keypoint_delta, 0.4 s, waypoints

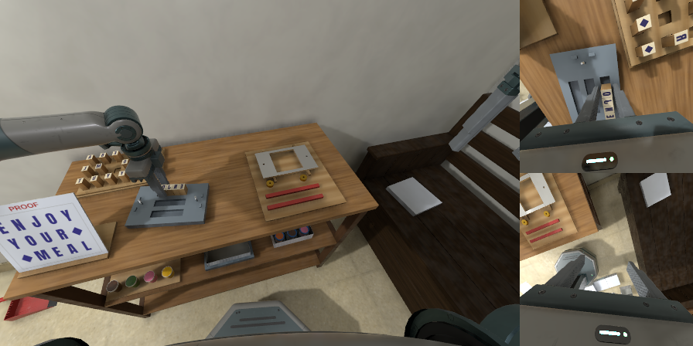R 450 258 285, 0 100 0, 97 0 -23, 102. L -325 535 388, -1 100 1, -6 -1 100, 33. Base. Camera 584, 0 76 65, 100 0 0

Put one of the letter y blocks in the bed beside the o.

R500500500500500499501500501 L500494499499500507500501497 B500500500
